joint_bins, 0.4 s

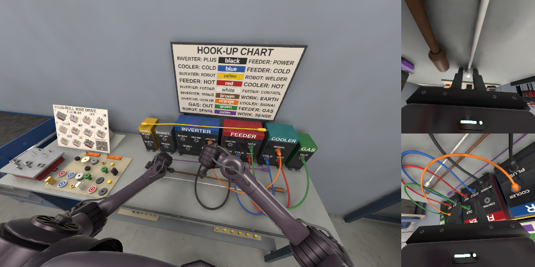R joints 40 4 -58 94 -21 -105 104, 542 31 1102, 61 -27 -75, 48 87 8, 31. L joints 12 36 -29 77 22 -95 98, 453 476 896, -14 65 -75, -98 -21 0, 22. Torso joints 889. Base. Camera 136 29 1608, 71 24 -66, 32 -95 0

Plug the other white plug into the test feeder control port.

128 128 128 128 128 128 128 71 125 133 126 136 130 126 129 1 128 128 128 128
